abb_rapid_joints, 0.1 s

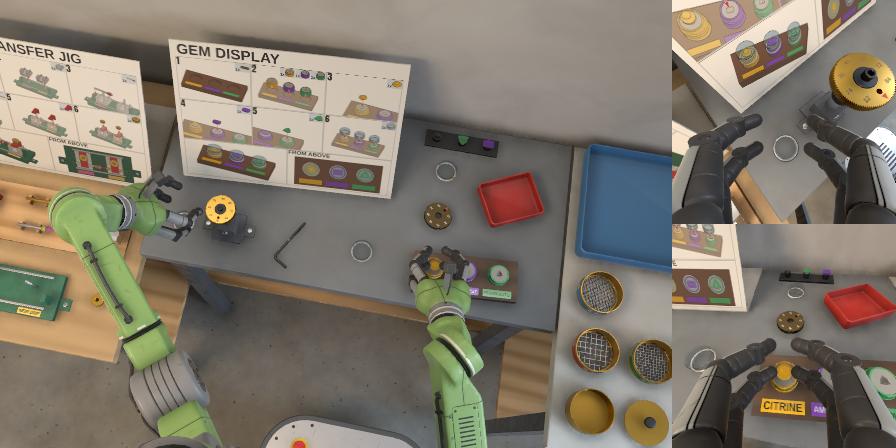R joints -18 -43 59 92 11 -66 117, 529 -82 59, 78 14 -61, 17 -99 -1, 15, tips 18 -16 147, 18 16 147, -18 16 147, -18 -16 147. L joints 41 -3 67 44 78 -124 61, 537 410 71, 43 -36 -82, -64 -77 0, 49, tips 18 32 147, 18 -32 147, -18 -32 147, -18 32 147. Torso joints 663. Base. Camera 176 40 1301, 30 6 -95, 20 -98 0
T_ROB_R: MoveAbsJ [-17.7,-43.5,58.9,92.5,10.7,-65.8,117.2], vmax, fine, tool0;
T_ROB_R: g_MoveTo 15.3;
T_ROB_R: Set_thumb [18.3,-15.7,146.6];
T_ROB_R: Set_index [18.4,15.6,146.5];
T_ROB_R: Set_middle [-18.4,15.8,146.8];
T_ROB_R: Set_ring [-18.4,-16.0,147.0];
T_ROB_L: MoveAbsJ [41.1,-2.8,66.6,44.2,78.0,-124.2,60.7], vmax, fine, tool0;
T_ROB_L: g_MoveTo 48.6;
T_ROB_L: Set_thumb [18.4,32.3,146.8];
T_ROB_L: Set_index [18.4,-32.3,146.6];
T_ROB_L: Set_middle [-18.4,-32.3,146.6];
T_ROB_L: Set_ring [-18.4,32.3,146.6];
Set_torso [662.9];
Set_base [0.0,0.0,0.0];

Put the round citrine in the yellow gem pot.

T_ROB_R: MoveAbsJ [-17.7,-43.4,58.8,92.4,10.6,-65.8,117.3], vmax, fine, tool0;
T_ROB_R: g_MoveTo 27.2;
T_ROB_R: Set_thumb [18.3,-21.5,146.5];
T_ROB_R: Set_index [18.4,21.8,146.5];
T_ROB_R: Set_middle [-18.4,16.8,144.8];
T_ROB_R: Set_ring [-18.4,-17.0,145.0];
T_ROB_L: g_MoveTo 48.8;
T_ROB_L: Set_thumb [18.4,32.2,146.8];
T_ROB_L: Set_index [18.4,-32.8,146.9];
T_ROB_L: Set_middle [-18.4,-32.8,146.9];
T_ROB_L: Set_ring [-18.4,32.7,146.9];
